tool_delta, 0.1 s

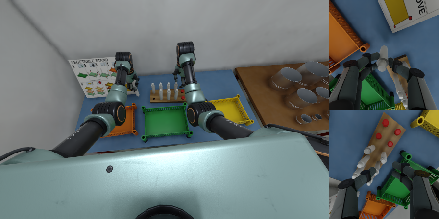R 93 576 492, -1 100 0, 59 0 -81, 36, tips 0 -27 145, 12 26 147, -12 26 147. L -214 627 496, 0 100 0, 44 0 90, 13, tips 0 15 144, 12 -17 145, -12 -15 145. Base. Camera 794, 0 89 45, 100 1 0

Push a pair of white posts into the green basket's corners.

R496494501499500500500t500500501i500500500m500500500 L507499503500499500487t500473485i500523490m500521490 B500501501
